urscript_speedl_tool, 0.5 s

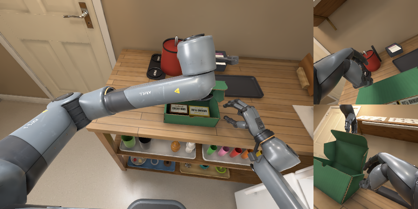R 294 502 351, -47 56 68, -5 -79 62, 35, tips 17 21 124, 26 73 124, 6 73 125, -13 40 66. L 120 328 435, 13 94 32, 4 31 -95, 43, tips 17 -17 123, 26 -76 125, 6 -76 124, -13 -40 66. Base. Head 2 52. Camera 591, 0 79 61, 100 0 0

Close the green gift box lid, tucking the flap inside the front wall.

speedl(in_tool([0.002, -0.001, 0.003, 0.01, -0.01, -0.08]), a=5) # right
rq_move(161) # right
set_thumb([0.000, 0.000, 0.000]) # right
set_index([0.000, 0.000, 0.000]) # right
set_middle([0.000, 0.000, 0.000]) # right
set_ring([0.000, 0.000, 0.000]) # right
speedl(in_tool([0.055, 0.007, 0.003, -0.02, -0.20, 0.23]), a=5) # left
rq_move(142) # left
set_thumb([0.000, 0.000, 0.000]) # left
set_index([0.000, 0.000, 0.000]) # left
set_middle([0.000, 0.000, 0.000]) # left
set_ring([0.000, 0.000, 0.000]) # left
set_base([0.000, 0.000, 0.000])
set_head([0.00, 0.00])
